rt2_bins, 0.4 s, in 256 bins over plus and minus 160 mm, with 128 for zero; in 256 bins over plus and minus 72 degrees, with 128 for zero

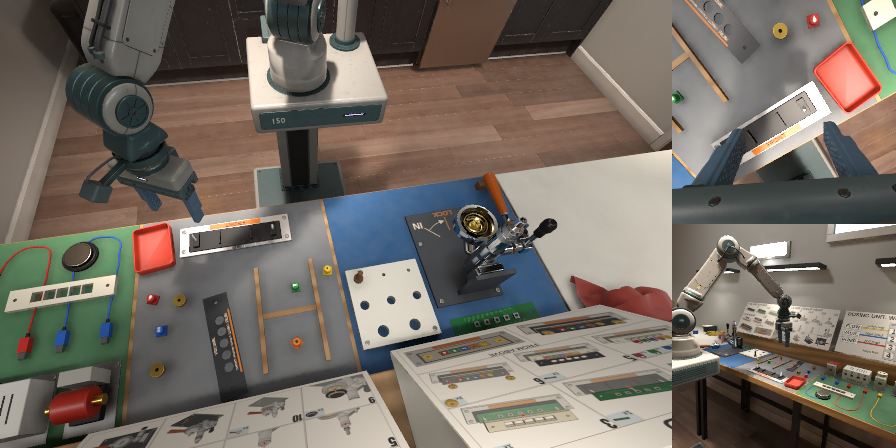R 471 -269 199, 7 -1 -100, -44 -90 -2, 73. Base. Camera 826 -71 707, -48 14 -87, 18 98 6

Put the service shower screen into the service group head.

0 113 56 120 127 128 150 75 128 128 128
